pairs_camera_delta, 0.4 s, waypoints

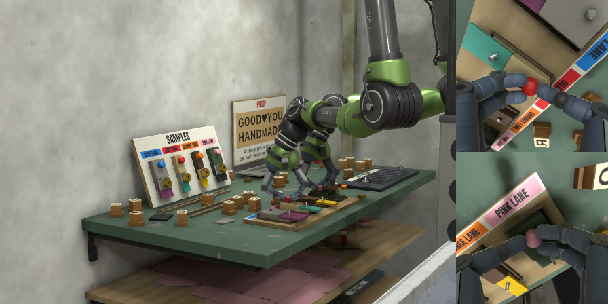R 261 106 1862, 12 97 21, 90 -20 40, 9, tips 0 -14 129, 12 13 130, -12 12 130. L 158 130 1719, 13 98 14, -99 12 11, 9, tips 0 13 128, 12 -14 130, -12 -12 130. Base. Camera 435, -1 -99 -16

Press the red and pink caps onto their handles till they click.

R: position x=-1 y=+6 z=+0 grip=+2 thumb thumb_x=+0 thumb_y=-2 thumb_z=+0 index index_x=+0 index_y=+2 index_z=+0 middle middle_x=+0 middle_y=+2 middle_z=+0 | L: position x=+1 y=+6 z=+0 grip=+2 thumb thumb_x=+0 thumb_y=+2 thumb_z=+0 index index_x=+0 index_y=-1 index_z=+0 middle middle_x=+0 middle_y=-2 middle_z=+0 | base forward=+0 left=+0 turn_left=+0.0
